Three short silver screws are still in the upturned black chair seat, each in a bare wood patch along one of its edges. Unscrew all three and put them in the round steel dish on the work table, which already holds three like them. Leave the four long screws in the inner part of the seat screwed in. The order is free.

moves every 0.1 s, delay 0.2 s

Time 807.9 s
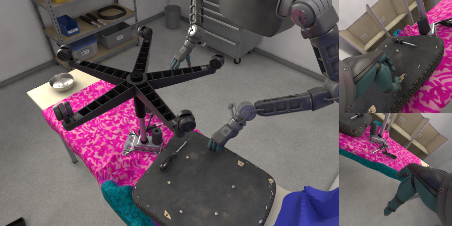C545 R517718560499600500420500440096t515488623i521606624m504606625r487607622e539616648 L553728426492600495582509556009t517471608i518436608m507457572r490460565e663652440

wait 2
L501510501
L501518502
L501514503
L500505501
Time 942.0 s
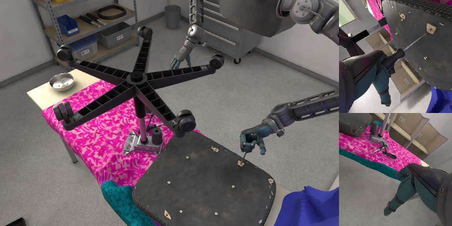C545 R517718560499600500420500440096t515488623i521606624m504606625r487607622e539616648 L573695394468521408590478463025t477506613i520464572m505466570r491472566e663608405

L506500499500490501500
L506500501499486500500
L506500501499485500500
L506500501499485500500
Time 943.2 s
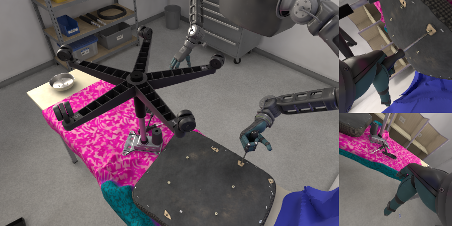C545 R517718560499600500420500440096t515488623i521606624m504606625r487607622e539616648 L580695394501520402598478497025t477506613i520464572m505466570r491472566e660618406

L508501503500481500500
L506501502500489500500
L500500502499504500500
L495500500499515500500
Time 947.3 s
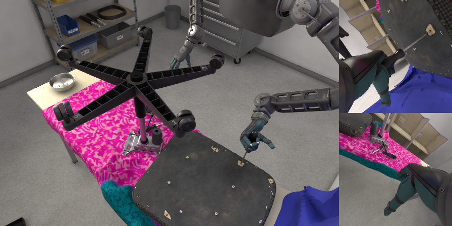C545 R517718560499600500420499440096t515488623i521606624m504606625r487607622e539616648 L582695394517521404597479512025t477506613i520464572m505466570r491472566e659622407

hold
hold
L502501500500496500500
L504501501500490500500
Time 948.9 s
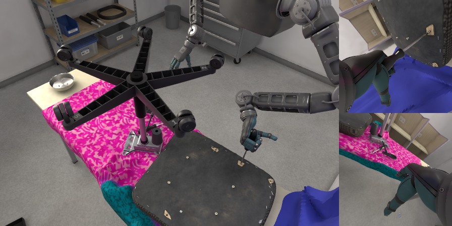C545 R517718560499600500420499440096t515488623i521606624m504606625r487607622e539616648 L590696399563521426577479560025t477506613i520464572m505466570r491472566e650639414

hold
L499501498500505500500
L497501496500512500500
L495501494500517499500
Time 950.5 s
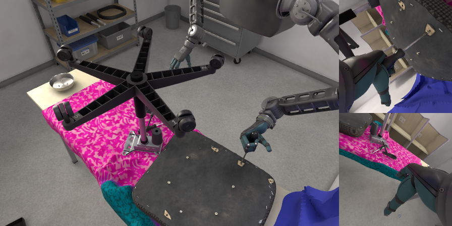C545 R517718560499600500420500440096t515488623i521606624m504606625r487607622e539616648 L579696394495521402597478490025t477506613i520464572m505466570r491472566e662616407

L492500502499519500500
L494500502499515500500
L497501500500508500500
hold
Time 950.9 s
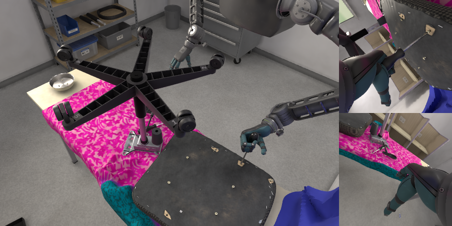C545 R517718560499600500420500440096t515488623i521606624m504606625r487607622e539616648 L574696394470521407592478466025t477506613i520464572m505466570r491472566e664609405

hold
hold
L498500501499504501500
L495500502499511501500
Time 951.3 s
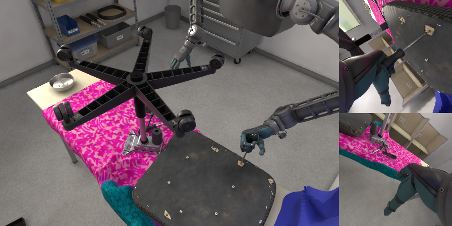C545 R517718560499600500420499440096t515488623i521606624m504606625r487607622e539616648 L573696394461521410588478457025t477506613i520464572m505466570r491472566e665607405

L492500503499517500500
L492500504499519500500
L492501503500519500500
L493500504500519501500
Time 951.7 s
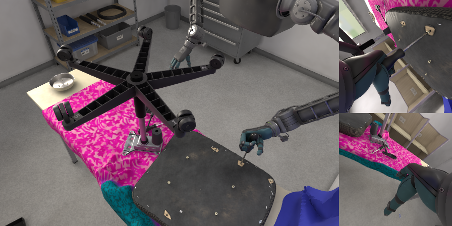C545 R517718560499600500420499440096t515488623i521606624m504606625r487607622e539616648 L571696395449521417581478445025t477506613i520464572m505466570r491472566e665605405

L494500504500518501500
L493500505500518500500
L492500507499519500500
L494499507499519501500
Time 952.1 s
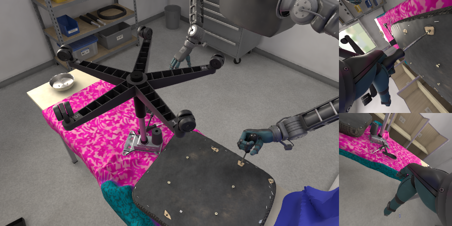C545 R517718560499600500420499440096t515488623i521606624m504606625r487607622e539616648 L567696398428521433563479425025t477506613i520464572m505466570r491472566e665603405

L495500507500519501500
L494500507500519500500
L494500507500519500500
L495500508500519500500
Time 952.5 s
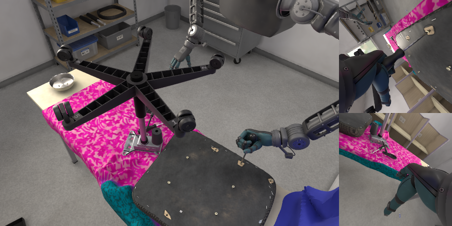C545 R517718560499600500420500440096t515488623i521606624m504606625r487607622e539616648 L564696402413521455541478411025t477506613i520464572m505466570r491472566e664603404

L506511517503518498500
L514518530507516498500
L514519543510516499500
L512519545510518499500
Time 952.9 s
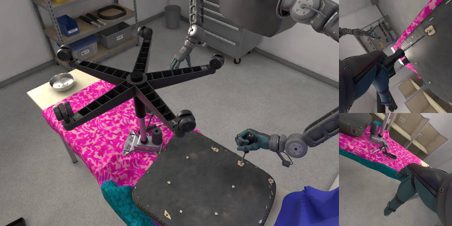C545 R517718560499600500420499440096t515488623i521606624m504606625r487607622e539616648 L563697407405522480516479403025t477506613i520464572m505466570r491472565e662605403

L527523530506516495500i500499498m501499497r501499497
L514503494497511499500
L485476465491507508500
L476472467493504510500
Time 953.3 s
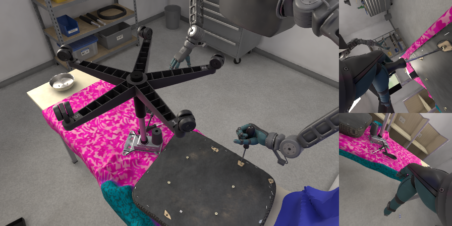C545 R517719560499600500420499440096t515488623i521606624m504606625r487607622e539616648 L566700419404527501496488401025t476506613i519465577m504467574r490472567e655604399

L485483484
hold
L501500502
Le494496497
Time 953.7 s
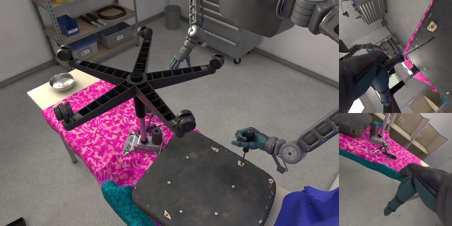C545 R517718560499600500420499440096t515488623i521606624m504606625r487607622e539616648 L561693409402521505491478403025t477506613i520465574m505466572r492472567e650598396

hold
hold
hold
L500500501499500500500
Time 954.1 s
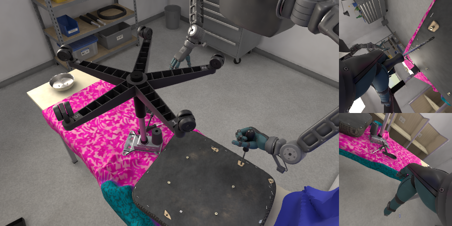C545 R517718560499600500420499440096t515488623i521606624m504606625r487607622e539616648 L561693410402520504491479403025t477506613i520465574m505466572r492472567e648597395

L500499499500498500500
L500498495502493499500e512502505
L500497491504488499500e517504507
L501496490504485500500e518503508
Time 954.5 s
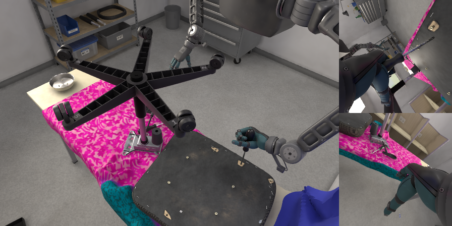C545 R517718560499600500420499440096t515488623i521606624m504606625r487607622e539616648 L561693410402520504492478403025t477506613i520464574m505466572r492472567e649597396

L500497491503484500500e517503508
L503499494502483500500e517503509
L505501496501482500500e517501509
L507502498500482500500
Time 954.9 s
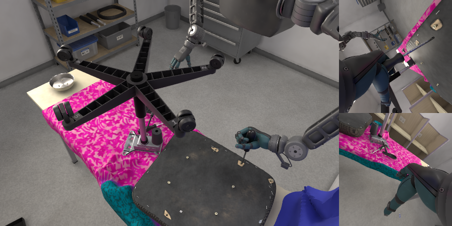C545 R517718560499600500420500440096t515488623i521606624m504606625r487607622e539616648 L561692405403521487509483402025t477506613i520465574m505466572r492472567e656599399

L506502498500482500500
L506501498500482500500
L506502498500482500500
L507502498500482501500
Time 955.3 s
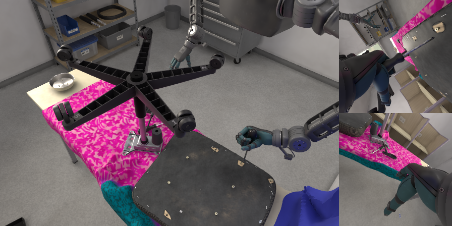C545 R517718560499600500420500440096t515488623i521606624m504606625r487607622e539616648 L563692403411521460538485409025t477506613i520465574m505466572r492472567e662599402

L505502499500484500500
L505502499500487500500
L503501500499491500500
hold
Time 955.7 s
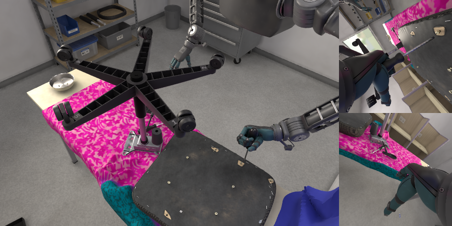C545 R517718560499600500420500440096t515488623i521606624m504606625r487607622e539616648 L566693401424521438560485421025t477506613i520465574m505466572r492472567e663599403

L500500500
hold
hold
L499502500501500500500
L498503499502500501500
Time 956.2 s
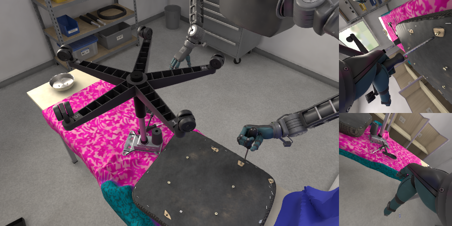C545 R517718560499600500420499440096t515488623i521606624m504606625r487607622e539616648 L567693401429520432566484426025t477506613i520465574m505466572r492472567e662600402

L497504500
L497504500501500501500
L498505500501500501500
L498505500e498505500
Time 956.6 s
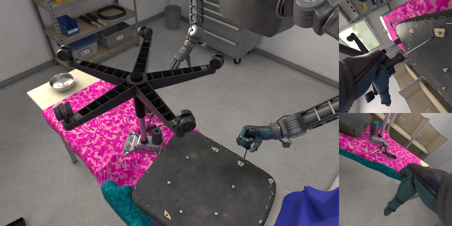C545 R517718560499600500420499440096t515488623i521606624m504606625r487607622e539616648 L566694401429521433566486426025t477506613i520465574m505466572r492472567e661601402

L499504499501500500500
L500504500
hold
hold
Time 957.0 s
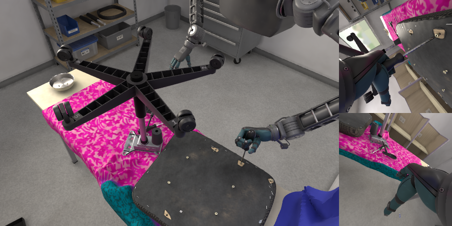C545 R517718560499600500420500440096t515488623i521606624m504606625r487607622e539616648 L566696401429521433566488426025t477506613i520465574m505466572r492472567e660603401

hold
hold
L500501499
L500502500
L500503500
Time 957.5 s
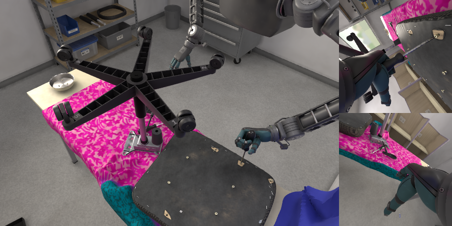C545 R517718560499600500420500440096t515488623i521606624m504606625r487607622e539616648 L566697401429521433566488426025t477506613i520465574m505466572r492472567e659603401

L500503500
hold
hold
L501501500
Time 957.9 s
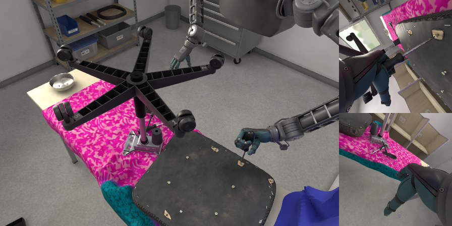C545 R517718560499600500420499440096t515488623i521606624m504606625r487607622e539616648 L565698401429521433566488426025t477506613i519465574m505466572r491472567e659604401

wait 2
L502500500500499501500
L503501498500493500500
L505501497499487500500
L505501497499484500500
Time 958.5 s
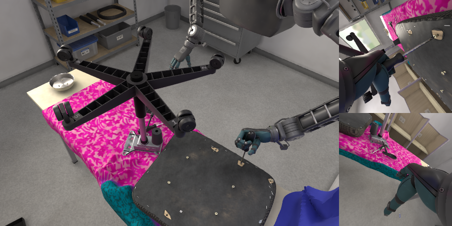C545 R517718560499600500420499440096t515488623i521606624m504606625r487607622e539616648 L566698400430521432567488427025t477506613i519465574m505466572r491472567e659604401

L506501496500483500500
L506501496500484500500
L508500497499484501500
L509500498499483501500
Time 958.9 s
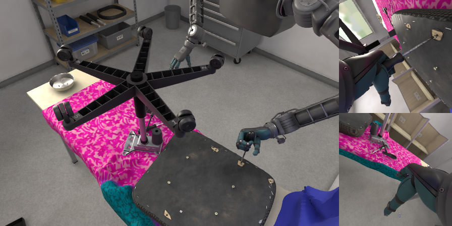C545 R517718560499600500420500440096t515488623i521606624m504606625r487607622e539616648 L568698398445522419581488442025t477506613i519465573m505466572r491472567e658606401

L507501497500484500500
L504501498500490500500
hold
hold
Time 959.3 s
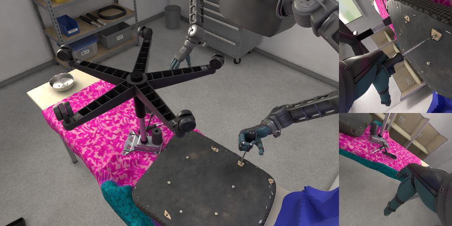C545 R517718560499600500420499440096t515488623i521606624m504606625r487607622e539616648 L572698396467522408593488464025t477505613i519465573m505466572r491472567e655609400

hold
L500500501499499500500i500499498
L502500500499495500500m500499497r500499497
L503501498500491500500
L504500498500489500500
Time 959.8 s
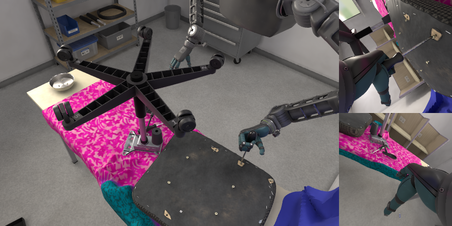C545 R517718560499600500420499440096t515488623i521606624m504606625r487607622e539616648 L573698396469521407593488466025t477505613i520464573m505466572r491472567e655610400

L504500498500490500500
L500500499500498500500
L498499501499505500500
L500499499499501500500
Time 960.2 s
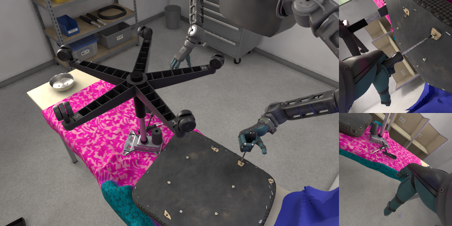C545 R517718560499600500420500440096t515488623i521606624m504606625r487607622e539616648 L575698395482522404597487479026t477505613i519464572m505465571r492472567e653612400

L503500498500493500500
L503500499500489500500
L504500500500489500500
L503501500500493500500
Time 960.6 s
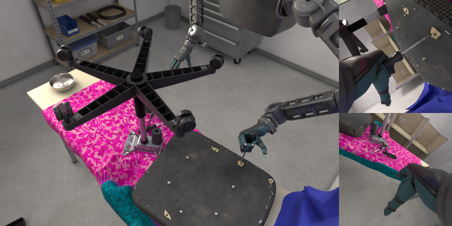C545 R517718560499600500420500440096t515488623i521606624m504606625r487607622e539616648 L575698394484521404597487481026t477505613i520464572m505465571r492472567e652612400

L501500500
hold
hold
L500498500
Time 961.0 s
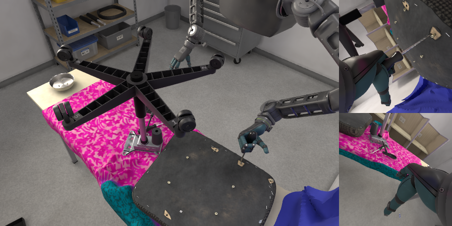C545 R517718560499600500420500440096t515488623i521606624m504606625r487607622e539616648 L577698394494521402599487491026t477505613i520464572m505465571r492472567e650615400

L500496500
L500495500
L500496500
L500497500
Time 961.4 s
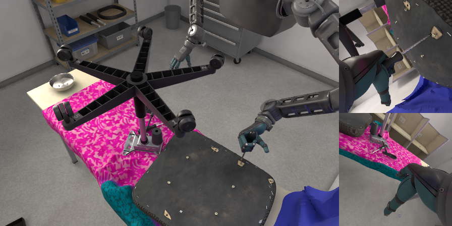C545 R517718560499600500420500440096t515488623i521606624m504606625r487607622e539616648 L577697395494521402599487491026t477505613i520464572m505465571r492472567e651615400

hold
hold
hold
Li500500495m500499495r499497499
hold
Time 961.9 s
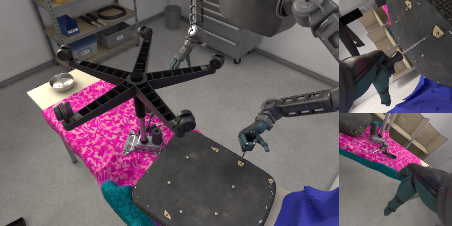C545 R517718560499600500420500440096t515488623i521606624m504606625r487607622e539616648 L577696395494521402599487491026t477505613i520464572m505465571r492472567e651614400

hold
Li500500498
hold
Lr499498498
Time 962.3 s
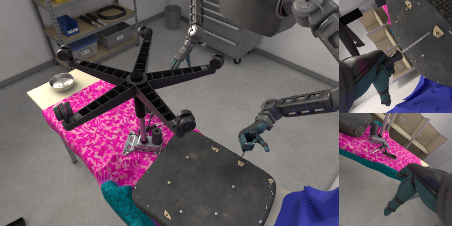C545 R517718560499600500420500440096t515488623i521606624m504606625r487607622e539616648 L577696395494521402599487491026t477505613i520464570m506464570r491470568e651614400

hold
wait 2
L499499501499505501500
L498498503497509502500
L496498503496513502500
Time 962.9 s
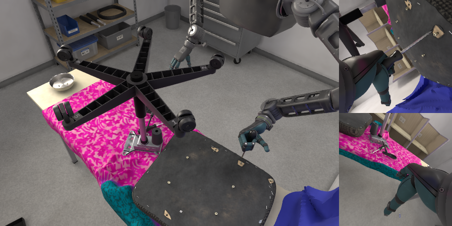C545 R517718560499600500420500440096t515488623i521606624m504606625r487607622e539616648 L577696395494521402599487491026t477505613i520464570m506464570r490469568e651614400

L494497504495515502500
L494496505494516502500
L494497504495516502500
L494498502497517502500
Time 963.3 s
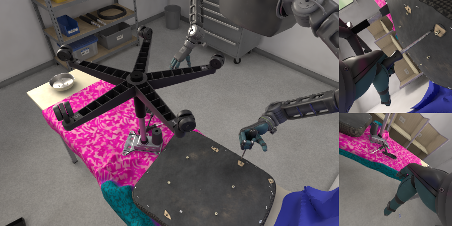C545 R517718560499600500420500440096t515488623i521606624m504606625r487607622e539616648 L574694396476514404596489475026t477505613i520464570m506464570r490469568e654612401

L493500500499517501500
L493502500500517500500
L493502500500516500500
L495501500500514500500
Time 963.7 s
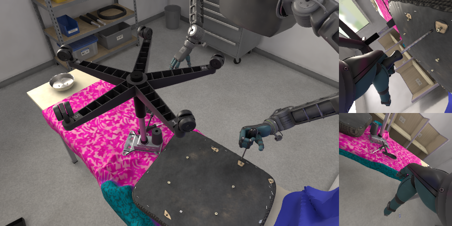C545 R517718560499600500420499440096t515488623i521606624m504606625r487607622e539616648 L571693398456508411589490455026t477505613i520464570m506464570r490469568e656609401

L496501500500510500500
L498500500500505500500
hold
hold
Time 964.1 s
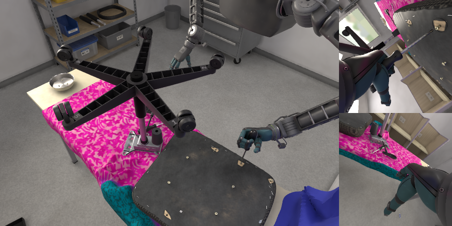C545 R517718560499600500420500440096t515488623i521606624m504606625r487607622e539616648 L568694398436508423576490436026t477505613i520464570m506464570r490469568e658607401

L499501500500500498500
L499502500500500497500
L499502499500500497500
hold
